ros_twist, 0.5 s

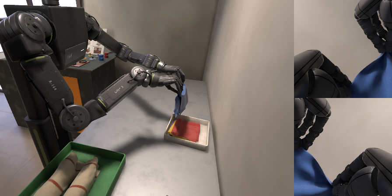R 596 -26 1060, 65 6 -76, 75 14 65, 0, tips 13 32 105, 19 40 105, 3 42 105, -10 38 102, -24 40 92. L 610 69 1060, 60 -25 -76, -67 37 -65, 0, tips 10 -34 104, 17 -44 106, 3 -47 105, -11 -38 102, -24 -40 92. Base. Camera 510 -711 1383, -7 88 -48, 99 10 3

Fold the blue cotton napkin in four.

right_twist: {linear: {x: -0.027, y: -0.019, z: 0.003}, angular: {x: 0.01, y: 0.10, z: -0.02}}
right_gripper: {position: 0.000}
right_thumb: {thumb_x: 0.000, thumb_y: 0.000, thumb_z: 0.000}
right_index: {index_x: 0.000, index_y: 0.000, index_z: 0.000}
right_middle: {middle_x: 0.000, middle_y: 0.000, middle_z: 0.000}
right_ring: {ring_x: 0.000, ring_y: 0.000, ring_z: 0.000}
right_little: {little_x: 0.000, little_y: 0.000, little_z: 0.000}
left_twist: {linear: {x: -0.025, y: -0.019, z: 0.003}, angular: {x: 0.01, y: 0.09, z: -0.02}}
left_gripper: {position: 0.000}
left_thumb: {thumb_x: 0.000, thumb_y: 0.000, thumb_z: 0.000}
left_index: {index_x: 0.000, index_y: 0.000, index_z: 0.000}
left_middle: {middle_x: 0.000, middle_y: 0.000, middle_z: 0.000}
left_ring: {ring_x: 0.000, ring_y: 0.000, ring_z: 0.000}
left_little: {little_x: 0.000, little_y: 0.000, little_z: 0.000}
cmd_vel: {linear: {x: 0.000, y: 0.000}, angular: {z: 0.000}}
